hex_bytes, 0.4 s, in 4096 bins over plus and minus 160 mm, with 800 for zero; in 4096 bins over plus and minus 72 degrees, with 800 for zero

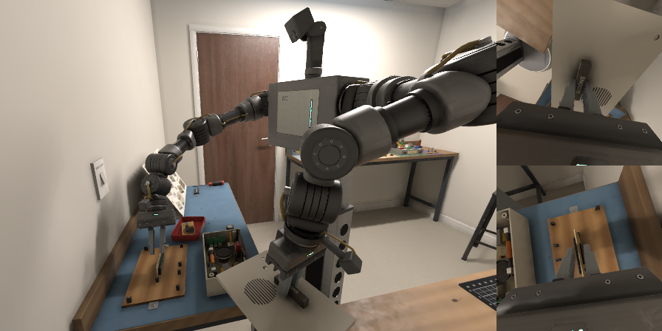R -287 439 595, 13 82 -55, -97 0 -23, 18. L 78 347 360, -12 98 16, -81 0 -59, 15. Base. Camera 518, 0 27 96, 100 0 0

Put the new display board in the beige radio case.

79C801898800800800D68800800800800800800FFF800800800
